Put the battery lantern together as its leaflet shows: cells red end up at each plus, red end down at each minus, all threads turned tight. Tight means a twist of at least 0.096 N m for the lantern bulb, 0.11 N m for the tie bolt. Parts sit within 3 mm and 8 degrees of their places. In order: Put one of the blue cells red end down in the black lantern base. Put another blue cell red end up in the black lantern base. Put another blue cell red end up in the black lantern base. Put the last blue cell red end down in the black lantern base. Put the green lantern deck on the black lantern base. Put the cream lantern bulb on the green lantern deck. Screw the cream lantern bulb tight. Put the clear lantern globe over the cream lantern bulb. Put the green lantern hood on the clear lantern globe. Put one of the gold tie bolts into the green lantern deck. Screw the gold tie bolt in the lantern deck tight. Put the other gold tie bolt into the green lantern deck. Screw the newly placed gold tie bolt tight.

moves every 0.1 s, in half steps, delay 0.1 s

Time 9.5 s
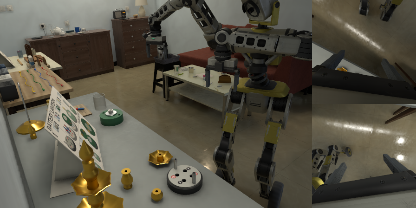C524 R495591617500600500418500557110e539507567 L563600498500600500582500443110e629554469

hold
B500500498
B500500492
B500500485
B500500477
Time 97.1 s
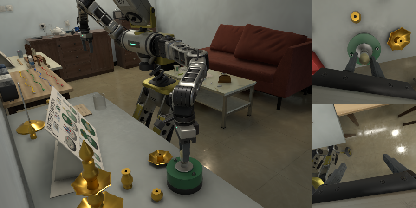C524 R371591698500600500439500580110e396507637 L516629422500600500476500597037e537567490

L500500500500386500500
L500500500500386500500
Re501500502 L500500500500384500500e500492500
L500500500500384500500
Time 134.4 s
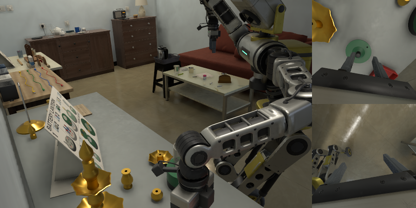C524 R584591645500600500505500600110e564507582 L515634355500600501558499581050e582565378

L511546466500458500500
L508530477500474500500
L503514488498488500500
hold
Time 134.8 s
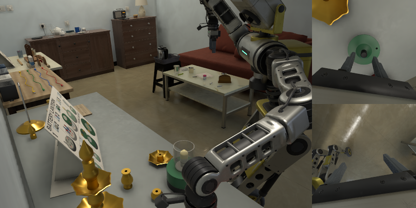C524 R584591645500600500505500600110e564507582 L517643348500600500534500594050e579568379

hold
hold
hold
L500516502501500502492e496496499
L499534504
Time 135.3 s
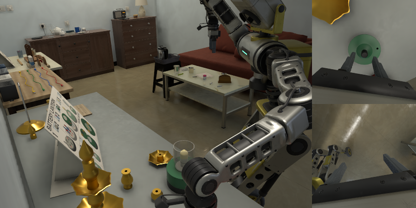C524 R584591645500600500505500600110e564507582 L517643348501600500533500594050e579568379

L500536502
L500530500
L500516500
hold
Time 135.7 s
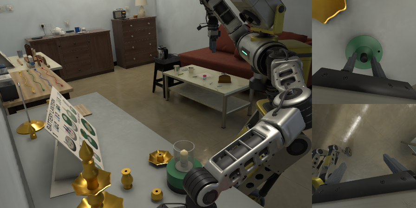C524 R584591645500600500505500600110e564507582 L517650349500600500533500594042e577569380

hold
L500500500500500500460
L500500500500500500460
L500500500500500500462
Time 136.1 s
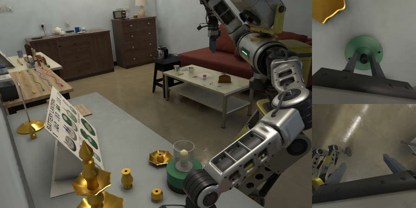C524 R584591645500600500505500600110e564507582 L517651349499600500533500594023e576569380

hold
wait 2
L501476504
L501450513500498500500
L504430542500488500500
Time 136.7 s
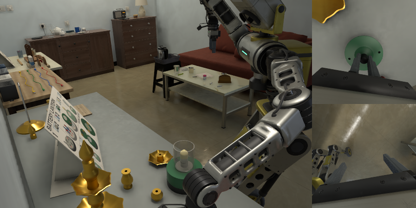C524 R584591645500600500505500600110e564507582 L517649349500600500533500594021e577568379

L509422572500480500500
L509416587500476500500
L510418591500476498500
L510418591502474499500
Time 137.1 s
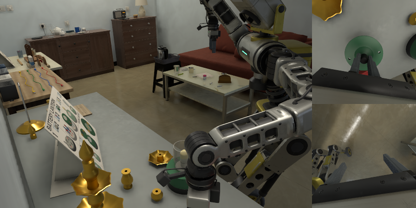C524 R584591645500600500505500600110e564507582 L518632363499600500521501598021e589565376

L510420591502474499500
L510428583500478498500
L509438572500482500500
L505456553502486500500
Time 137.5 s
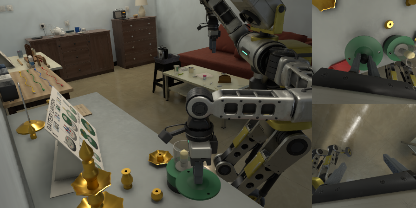C524 R584591645500600500505500600110e564507582 L521615382499600499503501600021e593564376

L504472534502490499500
L502486517
hold
hold
